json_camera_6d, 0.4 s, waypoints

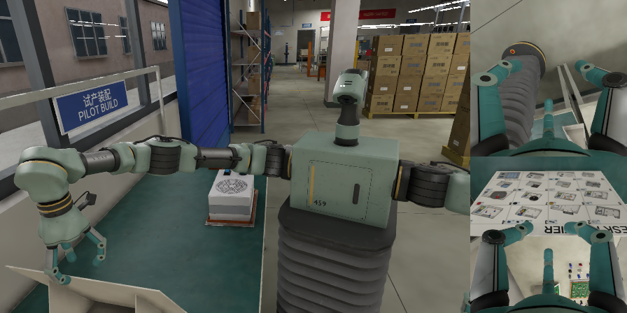R -348 240 648, 4 90 43, 73 26 -63, 57, tips 0 -37 147, 32 19 146, -32 18 147. L 489 317 521, 3 93 36, -1 36 -93, 93, tips 0 55 146, 47 -27 146, -47 -27 146. Base. Camera 1545, -3 -93 -36
{"right": {"position": [-0.348, 0.240, 0.648], "rotation": [0.677, -0.342, 0.651, 0.734, 0.260, -0.627], "gripper": 0.057, "thumb": [0.000, -0.037, 0.147], "index": [0.032, 0.019, 0.146], "middle": [-0.032, 0.018, 0.147]}, "left": {"position": [0.489, 0.317, 0.521], "rotation": [0.999, -0.021, -0.024, -0.015, 0.365, -0.931], "gripper": 0.093, "thumb": [0.000, 0.055, 0.146], "index": [0.047, -0.027, 0.146], "middle": [-0.047, -0.027, 0.146]}, "base": [0.000, 0.000, 0.000]}

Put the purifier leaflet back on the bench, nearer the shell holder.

{"right": {"position": [-0.347, 0.269, 0.662], "rotation": [0.677, -0.342, 0.652, 0.735, 0.260, -0.627], "gripper": 0.039, "thumb": [0.000, -0.031, 0.145], "index": [0.026, 0.015, 0.145], "middle": [-0.024, 0.014, 0.145]}, "left": {"position": [0.489, 0.317, 0.521], "rotation": [1.000, -0.020, -0.024, -0.015, 0.364, -0.931], "gripper": 0.094, "thumb": [0.000, 0.054, 0.147], "index": [0.047, -0.027, 0.146], "middle": [-0.048, -0.027, 0.146]}, "base": [0.000, 0.000, 0.000]}
